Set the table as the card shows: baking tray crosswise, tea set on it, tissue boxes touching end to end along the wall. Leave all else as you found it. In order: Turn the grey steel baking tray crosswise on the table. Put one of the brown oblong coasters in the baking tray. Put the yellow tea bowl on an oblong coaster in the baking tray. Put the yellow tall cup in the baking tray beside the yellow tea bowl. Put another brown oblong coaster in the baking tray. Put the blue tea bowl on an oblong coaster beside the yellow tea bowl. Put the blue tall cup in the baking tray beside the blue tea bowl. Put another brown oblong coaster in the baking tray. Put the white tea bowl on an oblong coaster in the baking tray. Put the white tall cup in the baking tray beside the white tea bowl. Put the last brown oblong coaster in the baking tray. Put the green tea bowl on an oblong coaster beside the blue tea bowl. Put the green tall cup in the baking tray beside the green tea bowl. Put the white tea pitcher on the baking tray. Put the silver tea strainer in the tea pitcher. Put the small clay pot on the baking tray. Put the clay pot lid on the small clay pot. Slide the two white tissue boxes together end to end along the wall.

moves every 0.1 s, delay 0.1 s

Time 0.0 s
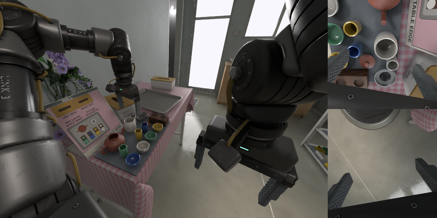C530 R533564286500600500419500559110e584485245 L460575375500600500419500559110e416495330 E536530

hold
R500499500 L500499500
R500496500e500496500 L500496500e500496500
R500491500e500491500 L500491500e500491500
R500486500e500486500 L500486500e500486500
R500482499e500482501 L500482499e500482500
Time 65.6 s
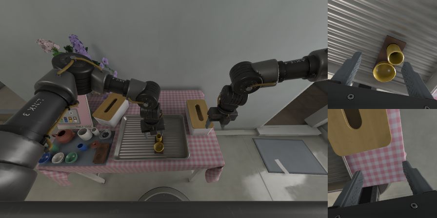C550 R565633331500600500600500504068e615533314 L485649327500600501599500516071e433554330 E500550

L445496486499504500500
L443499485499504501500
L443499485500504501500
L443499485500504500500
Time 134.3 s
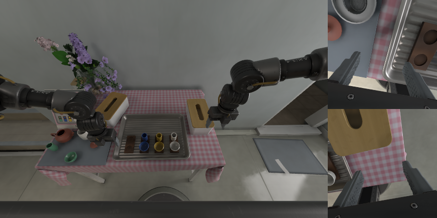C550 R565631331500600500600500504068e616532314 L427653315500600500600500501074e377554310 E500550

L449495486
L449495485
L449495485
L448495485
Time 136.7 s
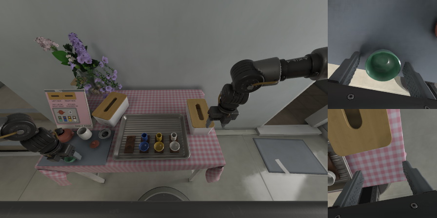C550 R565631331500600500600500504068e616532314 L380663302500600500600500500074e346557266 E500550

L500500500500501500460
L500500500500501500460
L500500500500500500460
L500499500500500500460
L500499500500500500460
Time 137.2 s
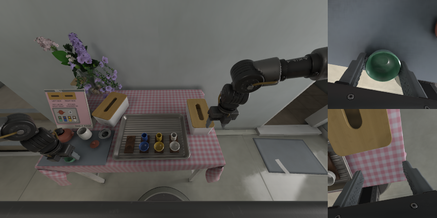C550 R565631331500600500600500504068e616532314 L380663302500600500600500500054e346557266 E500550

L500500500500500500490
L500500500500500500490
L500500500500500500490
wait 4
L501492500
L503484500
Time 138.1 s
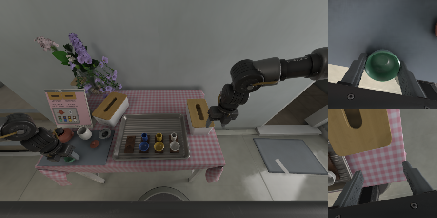C550 R565631331500600500600500504068e616532314 L380663302500600500600500500053e346557266 E500550

L508477501
L516475503
L529481505
L540489508
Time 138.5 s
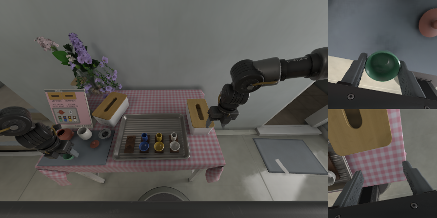C550 R565631331500600500600500504068e616532314 L385654303500600500600500500053e346555266 E500550

L547497509
L551500510e527499552
L553501510e532500554
L553501510e537501553
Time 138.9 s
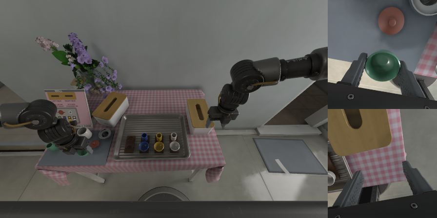C550 R565631331500600500600500504068e616532314 L404653306500600500600500500053e354555283 E500550

L554502509
L554501510
L553501510
L552502510
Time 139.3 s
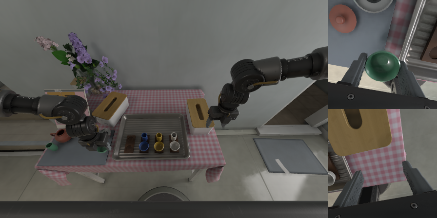C550 R565630331500600500600500504068e616531314 L426653311500600500600500500053e370555304 E500550

L552502510
L550501509e552500531
L541501507e542499523
L529500505e529500514
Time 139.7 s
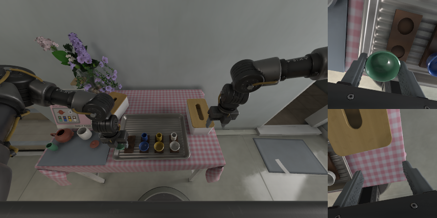C550 R565631331500600500600500504068e616532314 L447654314500600500600500500053e391558319 E500550

L515500503e514503506
hold
hold
hold
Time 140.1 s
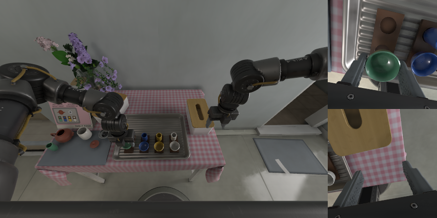C550 R565631331500600500600500504068e616532314 L452654316500600500600500500053e399558323 E500550

hold
L500506500
L499513500
L499518499
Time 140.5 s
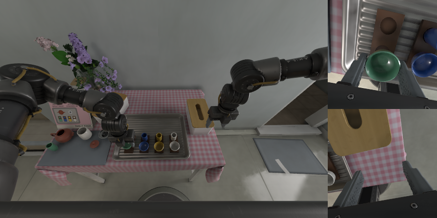C550 R565631331500600500600500504068e615532314 L452656316500600500600500500053e399558323 E500550

L499518500
L500514500
L500508500
L500504500
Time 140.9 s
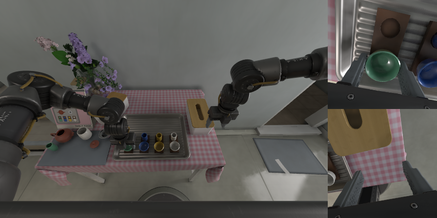C550 R565631331500600500600500504068e616532314 L452662316500600500600500500053e399564322 E500550

L500501500
hold
hold
L500500500500500500515
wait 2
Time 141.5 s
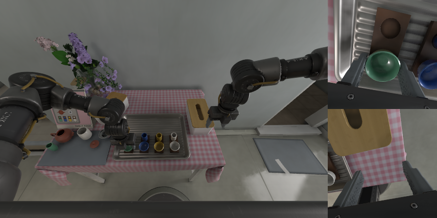C550 R565631331500600500600500504068e616532314 L452663316500600500600500500053e399565322 E500550

hold
hold
hold
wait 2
L500489500
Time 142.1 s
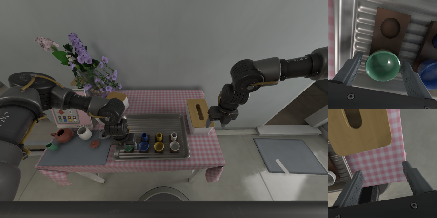C550 R565631331500600500600500504068e616532314 L452663316500600500600500500068e399565322 E500550

L499478500
L495468500
L488464499
L475469499e474471489
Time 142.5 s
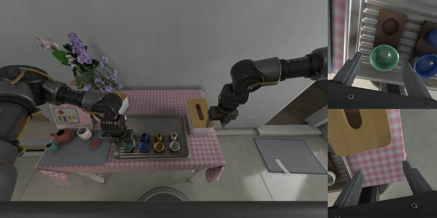C550 R565631331500600500600500504068e615532314 L451653316500600500600500500068e397559322 E500550

L463478500
L453489500
L445496499
L441500499
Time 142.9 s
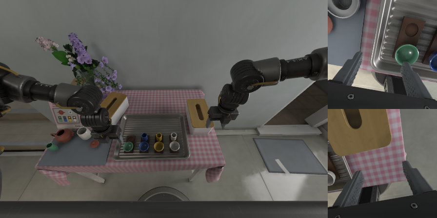C550 R565631331500600500600500504068e616532314 L435645316500600500600500500068e383550314 E500550

L440501499
L441501499e456497453
L441500500e462497453
L440500500e468498454
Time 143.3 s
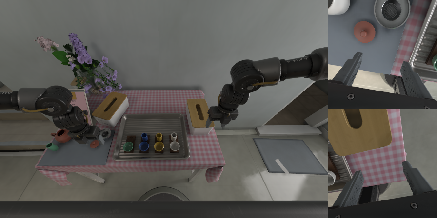C550 R565631331500600500600500504068e616532314 L411646315500600500600500500068e363550296 E500550

L440500500
L439500499
L440501499
L441501499
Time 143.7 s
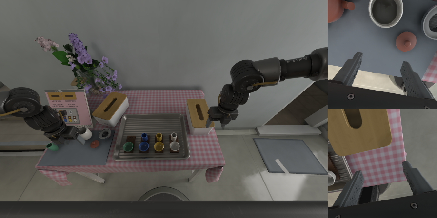C550 R565631331500600500600500504068e616532314 L386646315501600500600499500068e350550277 E500550

L441500500
L440500500
L443500500
L452500500
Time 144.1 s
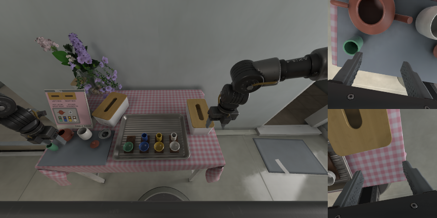C550 R565631331500600500600500504068e616532314 L361646315501600500600499500068e345552264 E500550

L466500500
L482500500
hold
hold
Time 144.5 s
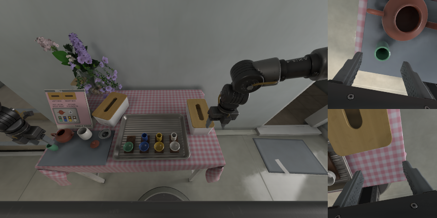C550 R565631331500600500600500504068e616532314 L349646315501600500600499500068e344552260 E500550

hold
hold
L500506500e500498503
L500513500
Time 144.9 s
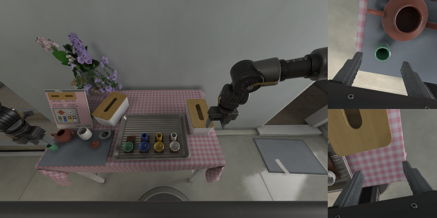C550 R565631331500600500600500504068e616532314 L349646315500600500600500500068e344552260 E500550

L500521500
L499525500
L499525500
L500521500
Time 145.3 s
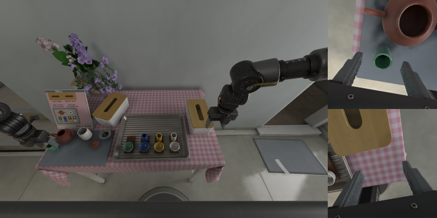C550 R565632331500600500600500504068e616532314 L349656315500600500600500500068e345554263 E500550

L500515499
L500509500
L501505500
hold
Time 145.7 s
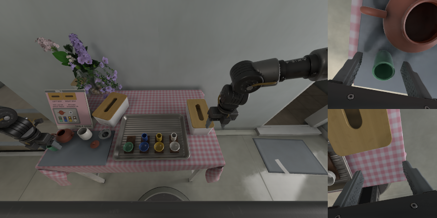C550 R565632331500600500600500504068e616532314 L349662315500600500600500500068e346556265 E500550

L500500500
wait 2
L500499500500500500460
L500500500500500500460
L500500500500500500460
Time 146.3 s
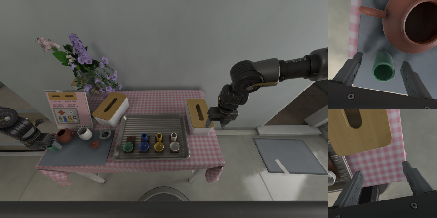C550 R565632331500600500600500504068e616532314 L349662315500600500600500500063e346557265 E500550

L500500500500500500460
L500499500500500500467
hold
hold
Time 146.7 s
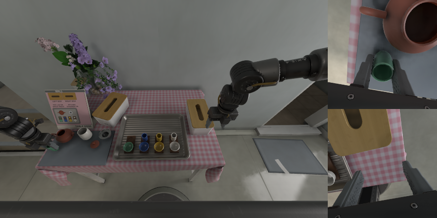C550 R565632331500600500600500504068e616532314 L349662315500600500600500500031e346557265 E500550

hold
L501490499
L501479500
L503467500
L506462500
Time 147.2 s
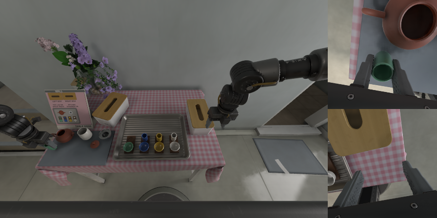C550 R565632331500600500600500504068e616532314 L349656315500600500600500500031e345555264 E500550

L515464502
L524473503
Re500500499 L536485505e503492511
L545494507e505493519
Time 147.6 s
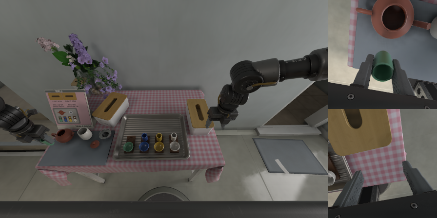C550 R565631331500600500600500504068e616532314 L357643316500600500600500500031e344552261 E500550

L552500507e508495525
L556503507e510497530
L557505507e514497535
L556504508
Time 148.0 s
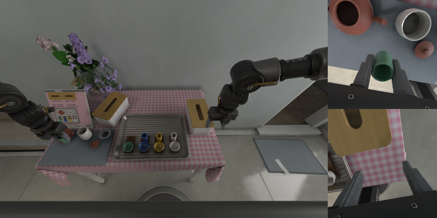C550 R565631331500600500600500504068e615532314 L378643319500600500600500500031e348550271 E500550

L556505508
L556505508
L557504508
L556504507e533501543
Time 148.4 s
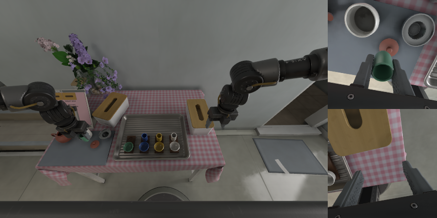C550 R565632331500600500600500504068e615532314 L401646322500600500600500500031e356550287 E500550

L557504507e536500543
L555504508e540502541
L556504508
L556504508
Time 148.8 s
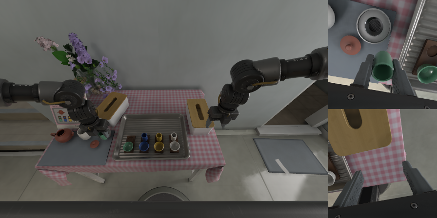C550 R565631331500600500600500504068e615531314 L424647325500600500600500500031e371550305 E500550

L555504507
L553504507
L545503506
L532503504
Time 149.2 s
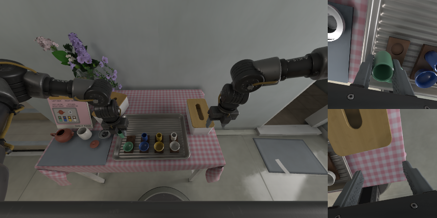C550 R565631331500600500600500504068e615531314 L446648328500600500600500500031e390553319 E500550

L517501502e517499508
hold
hold
hold
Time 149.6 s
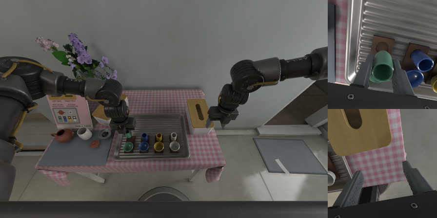C550 R565631331500600500600500504068e615532314 L452649329500600500600500500031e398553323 E500550

L500500500
L500503500
L500508500
L499514500
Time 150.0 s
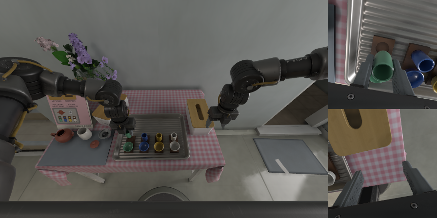C550 R565631331500600500600500504068e615532314 L452650329500600500600500500031e398554323 E500550

L500521500
L500522499
L500518499
L500512500
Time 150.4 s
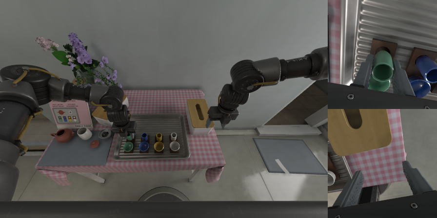C550 R565631331500600500600500504068e616532314 L452658329500600500600500500031e399559323 E500550

L500508500
L500504500
hold
hold
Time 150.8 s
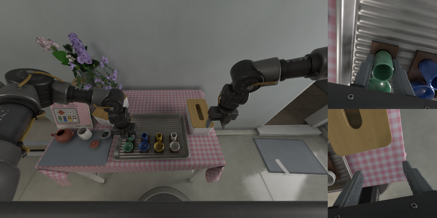C550 R565631331500600500600500504068e615532314 L452661329500600500600500500031e399562323 E500550

hold
L500500500500500500540
L500500500500500500540
L500500500500500500540
L500500500500500500536
hold
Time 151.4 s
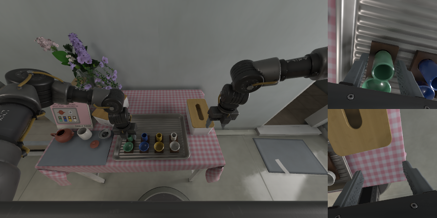C550 R565631331500600500600500504068e615532314 L452661329500600500600500500056e399562323 E500550

hold
hold
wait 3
L499490500
L498480500
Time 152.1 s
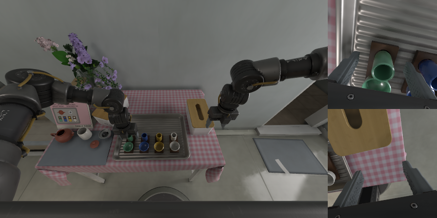C550 R565631331500600500600500504068e615532314 L452661329500600500600500500078e399562323 E500550

L493471500500501500500
L485469500500502500500
L472473502500506500500
L460482504500510500500e467479482
